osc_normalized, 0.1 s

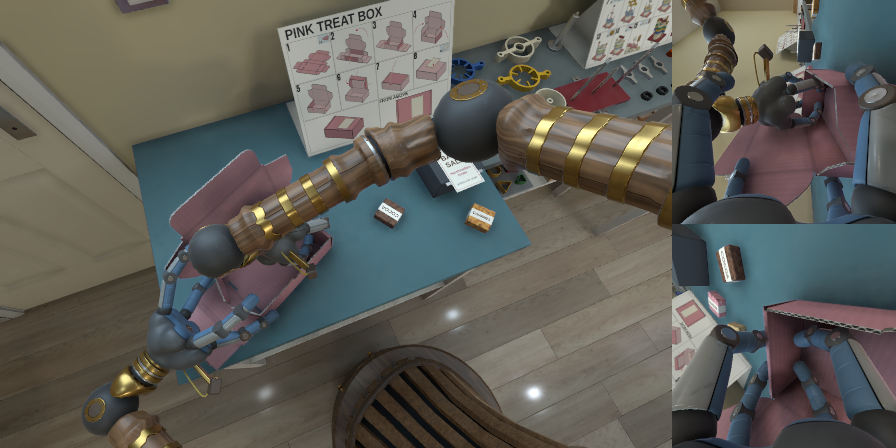R 634 -111 48, 5 -62 -78, 66 61 -44, 51, tips 0 -36 179, 33 -1 179, 0 35 179, -35 0 179. L 617 84 119, 7 -100 5, -71 -8 -70, 195, tips 0 115 176, 100 0 180, 0 -100 179, -115 -3 176. Base. Camera 388 53 763, 26 -28 -93, -71 -71 2

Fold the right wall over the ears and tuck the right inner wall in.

[0.002, -0.007, -0.002, -0.096, -0.012, -0.001, 0.50, 0.000, 0.007, 0.000, 0.009, 0.004, -0.001, 0.000, 0.000, 0.000, 0.000, 0.000, 0.000, 0.000, 0.002, 0.000, 0.000, 0.000, 0.000, -0.98, 0.000, 0.000, 0.000, 0.000, 0.000, 0.000, 0.000, 0.000, 0.000, 0.000, 0.000, 0.000, 0.000, 0.000, 0.000]
